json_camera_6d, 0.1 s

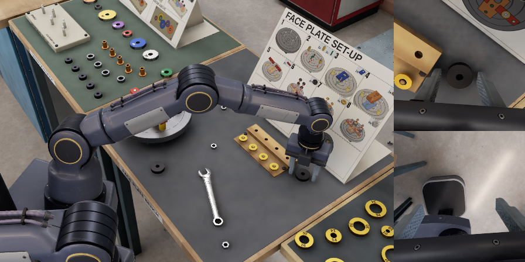R -134 290 754, 1 71 71, -36 66 -66, 110. L 299 118 1339, 1 71 71, 91 29 -30, 54. Base. Camera 1046, -1 -71 -70
{"right": {"position": [-0.134, 0.290, 0.754], "rotation": [0.932, 0.250, -0.263, -0.362, 0.660, -0.658], "gripper": 0.110}, "left": {"position": [0.299, 0.118, 1.339], "rotation": [0.416, -0.645, 0.641, 0.909, 0.288, -0.301], "gripper": 0.054}, "base": [0.000, 0.000, 0.000]}

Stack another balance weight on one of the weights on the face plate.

{"right": {"position": [-0.134, 0.290, 0.754], "rotation": [0.932, 0.249, -0.263, -0.362, 0.660, -0.658], "gripper": 0.110}, "left": {"position": [0.299, 0.119, 1.340], "rotation": [0.417, -0.645, 0.641, 0.909, 0.287, -0.302], "gripper": 0.014}, "base": [0.000, 0.000, -0.001]}
